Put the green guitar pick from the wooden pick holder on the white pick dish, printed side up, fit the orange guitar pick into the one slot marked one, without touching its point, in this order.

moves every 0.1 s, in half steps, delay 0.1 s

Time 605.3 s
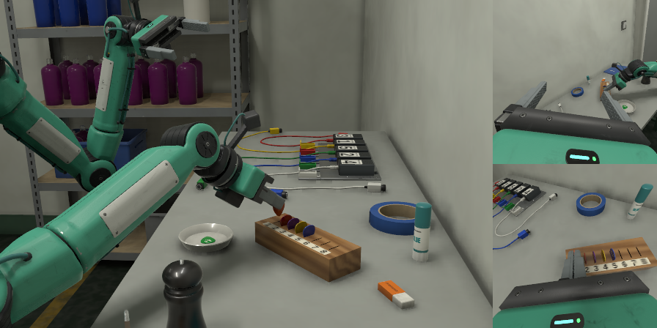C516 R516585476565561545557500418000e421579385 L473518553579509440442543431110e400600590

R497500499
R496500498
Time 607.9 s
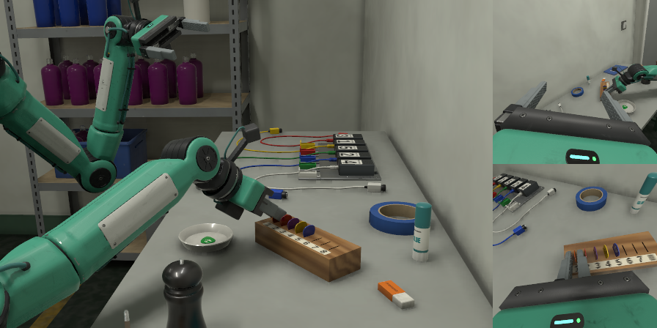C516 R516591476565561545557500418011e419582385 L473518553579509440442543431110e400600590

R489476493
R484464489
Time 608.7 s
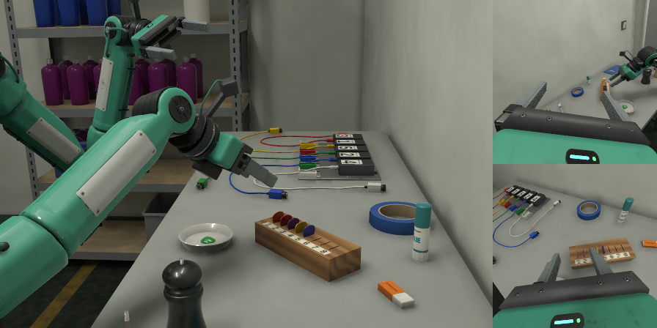C516 R507569470565560545557500418060e420575378 L473518553579509440442543431110e400600590

R487472489
R495488496
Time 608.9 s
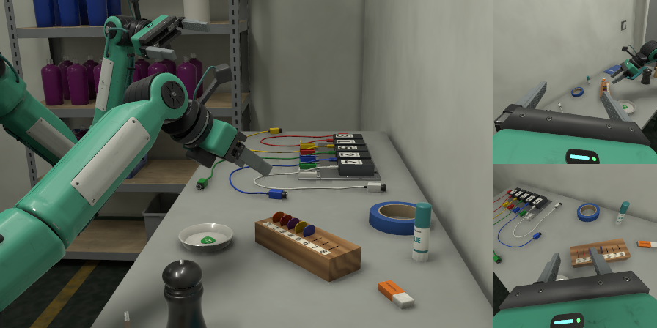C516 R505565469565561545557500418060e421573376 L473518553579509440442543431110e400600590

R497496499
hold
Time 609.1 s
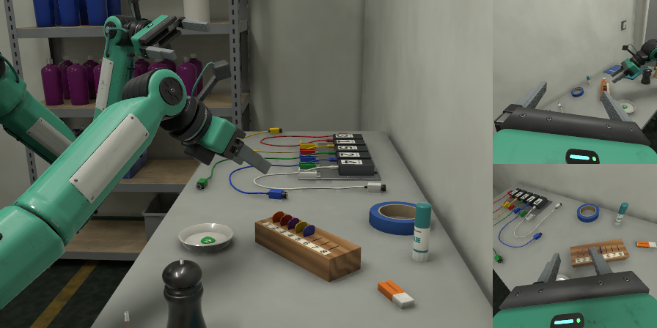C516 R505564469565561545557500418060e421573376 L473518553579509440442543431110e400600590

hold
hold
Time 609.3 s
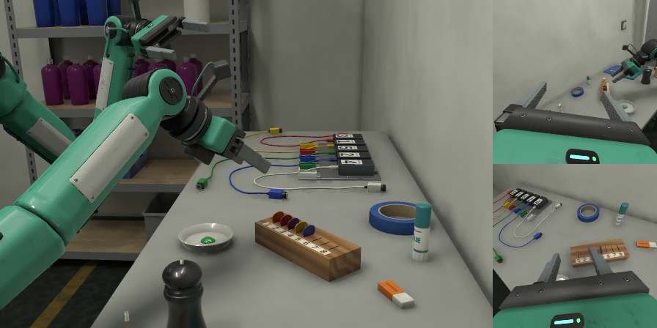C516 R505564469565561545557500418060e421573376 L473518553579509440442543431110e400600590

hold
hold
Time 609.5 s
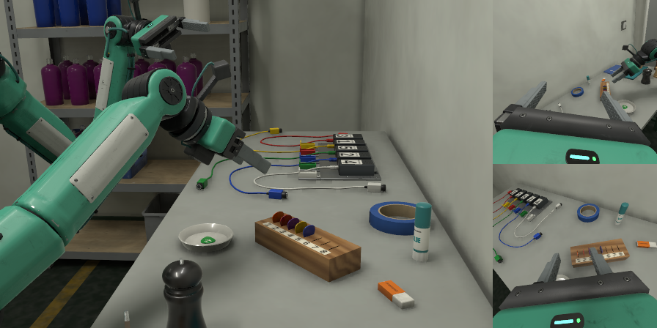C516 R505564469565561545557500418060e421573376 L473518553579509440442543431110e400600590

hold
hold
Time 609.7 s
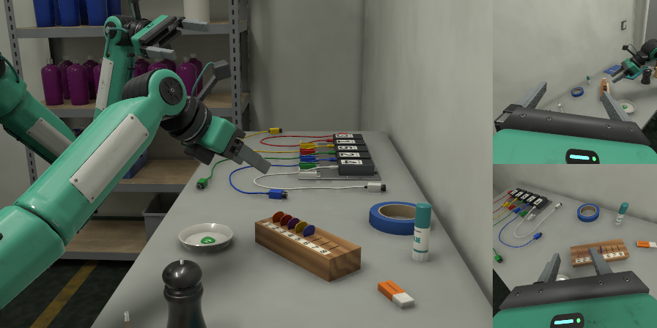C516 R505564469565561545557500418060e421573376 L473518553579509440442543431110e400600590

done
